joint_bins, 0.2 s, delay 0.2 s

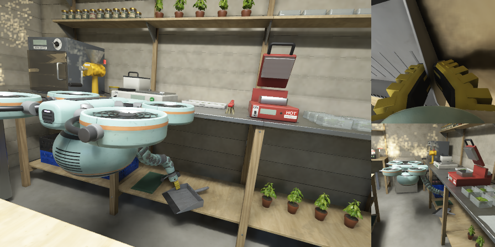R joints 18 12 -3 10 -33 -24 45, 604 -195 226, -1 -46 -89, 77 56 -30, 3. Torso joints 140. Camera -648 -575 1008, 94 27 -20, 29 -95 8

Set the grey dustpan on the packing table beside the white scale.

128 128 128 127 128 128 128 92 128
